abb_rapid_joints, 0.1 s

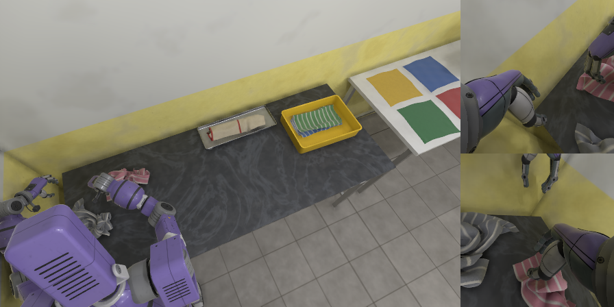R joints 71 -1 -45 71 31 -70 5, 584 104 103, 1 2 -100, 76 65 2, 43, tips 15 18 124, 21 76 126, 4 76 125, -13 76 121. L joints 63 36 -13 79 57 -67 -20, 644 292 179, 22 -10 -97, -89 40 -24, 43, tips 15 -18 124, 21 -76 125, 4 -76 125, -13 -77 122. Torso joints 467. Base. Camera -82 -331 1308, 45 -18 -87, -37 -93 0
T_ROB_R: MoveAbsJ [71.0,-1.2,-44.6,71.3,30.9,-70.1,4.7], vmax, fine, tool0;
T_ROB_R: g_MoveTo 43.4;
T_ROB_R: Set_thumb [15.0,17.6,124.3];
T_ROB_R: Set_index [21.0,76.0,125.6];
T_ROB_R: Set_middle [4.2,76.0,125.4];
T_ROB_R: Set_ring [-12.9,76.4,121.1];
T_ROB_L: MoveAbsJ [63.3,36.1,-13.4,78.8,56.9,-66.5,-19.6], vmax, fine, tool0;
T_ROB_L: g_MoveTo 43.3;
T_ROB_L: Set_thumb [14.7,-17.7,124.1];
T_ROB_L: Set_index [20.7,-75.9,125.3];
T_ROB_L: Set_middle [3.7,-76.0,125.0];
T_ROB_L: Set_ring [-12.6,-76.5,121.7];
Set_torso [467.1];
Set_base [0.0,0.0,0.0];

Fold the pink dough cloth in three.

T_ROB_R: MoveAbsJ [72.2,-1.6,-42.7,74.6,28.8,-72.6,4.7], vmax, fine, tool0;
T_ROB_R: g_MoveTo 43.6;
T_ROB_R: Set_thumb [15.0,17.4,124.3];
T_ROB_R: Set_index [21.0,76.1,125.5];
T_ROB_R: Set_ring [-12.9,76.6,121.2];
T_ROB_L: MoveAbsJ [63.8,36.5,-13.1,79.6,57.0,-66.8,-19.1], vmax, fine, tool0;
T_ROB_L: g_MoveTo 43.4;
T_ROB_L: Set_thumb [14.8,-17.4,124.1];
T_ROB_L: Set_index [20.6,-75.9,125.3];
T_ROB_L: Set_middle [3.7,-75.9,125.0];
T_ROB_L: Set_ring [-12.6,-76.7,121.7];
Set_torso [462.9];
Set_base [-0.2,-0.3,0.0];
